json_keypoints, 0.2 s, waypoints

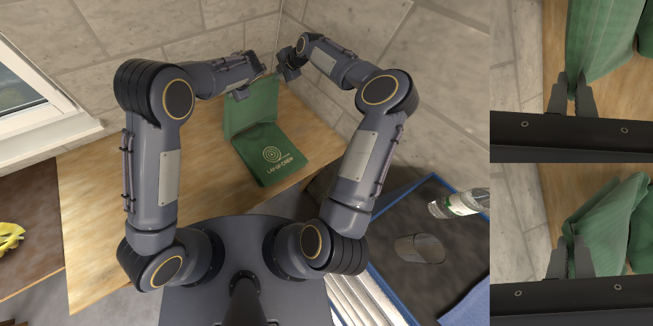R 742 -173 1092, 52 28 -80, -71 -37 -60, 7. L 637 28 1093, 53 28 -80, -71 -38 -60, 8. Base. Head -2 61. Camera 40 -4 1583, 48 -2 -88, -4 -100 0
{"right": {"points": [678.5, -206.5, 1188.1, 751.0, -167.9, 1099.6, 732.0, -177.7, 1083.7]}, "left": {"points": [574.0, -6.5, 1189.0, 627.5, 22.3, 1084.6, 647.1, 32.7, 1101.2]}, "base": [0.0, 0.0, 0.000], "head": [-0.042, 1.064]}

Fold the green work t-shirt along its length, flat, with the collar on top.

{"right": {"points": [652.1, -221.5, 1173.5, 721.2, -183.6, 1082.1, 702.8, -193.4, 1067.7]}, "left": {"points": [546.9, -20.5, 1174.5, 597.7, 6.9, 1068.5, 616.4, 17.0, 1083.2]}, "base": [0.5, -0.1, 0.000], "head": [-0.044, 1.063]}
